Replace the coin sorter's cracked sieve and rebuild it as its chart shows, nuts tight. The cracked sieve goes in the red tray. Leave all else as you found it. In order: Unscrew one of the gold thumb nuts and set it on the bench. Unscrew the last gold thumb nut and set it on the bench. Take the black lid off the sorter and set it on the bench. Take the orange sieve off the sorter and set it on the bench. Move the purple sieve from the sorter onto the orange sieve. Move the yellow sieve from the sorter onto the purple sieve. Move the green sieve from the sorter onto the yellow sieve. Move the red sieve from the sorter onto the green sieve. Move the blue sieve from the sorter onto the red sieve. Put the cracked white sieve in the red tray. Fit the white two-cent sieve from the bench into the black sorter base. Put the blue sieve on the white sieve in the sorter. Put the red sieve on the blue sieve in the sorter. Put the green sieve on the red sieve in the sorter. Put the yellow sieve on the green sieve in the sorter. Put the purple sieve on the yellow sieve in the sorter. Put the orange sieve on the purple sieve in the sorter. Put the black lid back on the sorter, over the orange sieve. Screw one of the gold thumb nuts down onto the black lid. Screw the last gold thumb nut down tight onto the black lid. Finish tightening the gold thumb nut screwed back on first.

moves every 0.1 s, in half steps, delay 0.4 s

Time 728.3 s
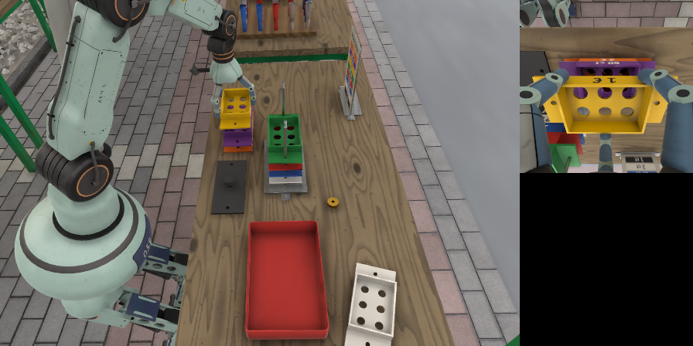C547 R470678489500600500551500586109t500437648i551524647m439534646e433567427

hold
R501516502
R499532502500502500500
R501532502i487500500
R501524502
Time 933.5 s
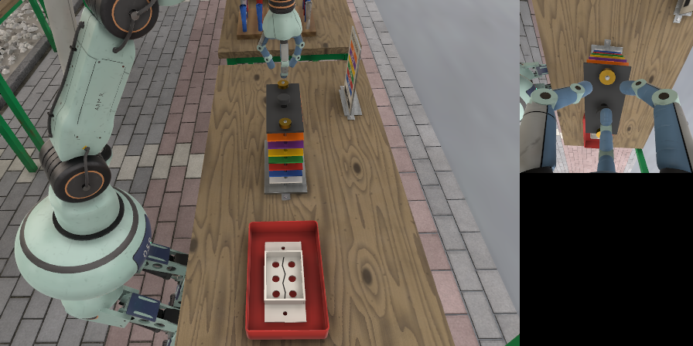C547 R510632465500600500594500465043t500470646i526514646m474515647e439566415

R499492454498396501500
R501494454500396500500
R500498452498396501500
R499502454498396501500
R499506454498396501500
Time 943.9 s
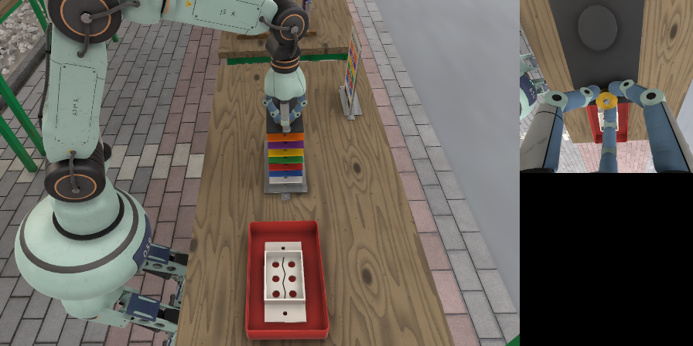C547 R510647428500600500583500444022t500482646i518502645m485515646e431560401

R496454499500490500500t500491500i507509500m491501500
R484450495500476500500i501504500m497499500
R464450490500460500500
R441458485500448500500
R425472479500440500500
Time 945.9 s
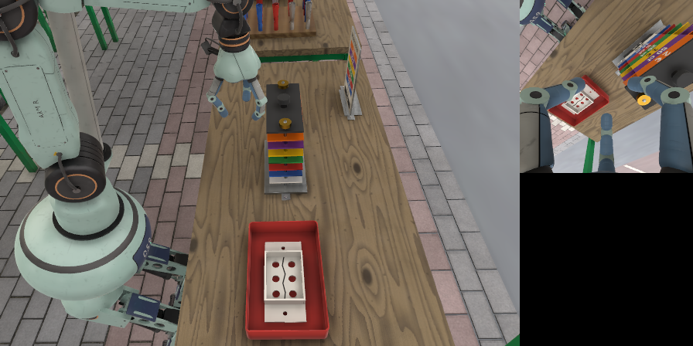C547 R486630421500600500595500530064t500460646i535520646m466520646e405552392

hold
hold
hold
hold
hold
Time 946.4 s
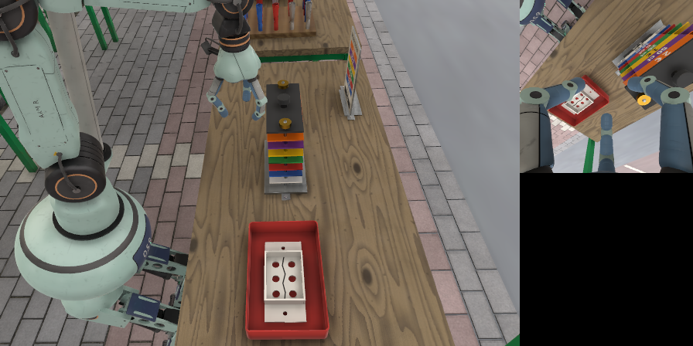C547 R486630421500600500595500530064t500460646i535520646m466520646e405552392

done
